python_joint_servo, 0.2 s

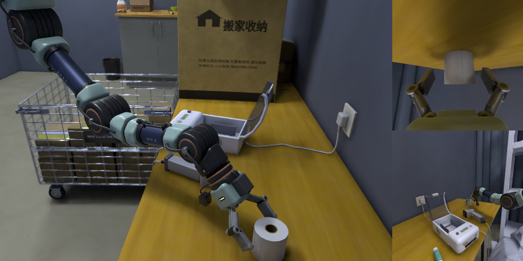R joints 32 50 50 0 -53 1, 651 -412 42, 62 -39 -68, 54 84 0, 96. Torso joints 93. Base. Camera 550 -904 520, -7 89 -44, 100 8 1
arm.servo_j([0.562, 0.871, 0.874, -0.008, -0.925, 0.011])
arm.gripper.move(0.096)
torso.move(0.093)
base.move(0.000, 0.000, 0.000)

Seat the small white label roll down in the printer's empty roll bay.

arm.servo_j([0.560, 0.973, 0.643, -0.004, -0.791, 0.009])
arm.gripper.move(0.088)
